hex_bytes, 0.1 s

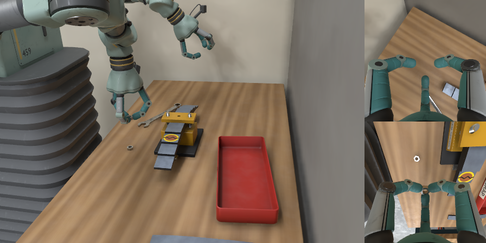R -162 409 865, 1 100 0, 73 0 -68, 13, tips 0 -15 132, 13 8 132, -12 7 131. L 70 328 1257, 61 78 12, 61 -37 -70, 41, tips 0 28 133, 25 -14 133, -25 -14 133. Base. Camera 1368, -2 44 90, 100 4 0

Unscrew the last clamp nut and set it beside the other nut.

7B47E88C87FE7F7863FFF800800800800800800800800800800800800800800800B63800800800800800800800800800800800800
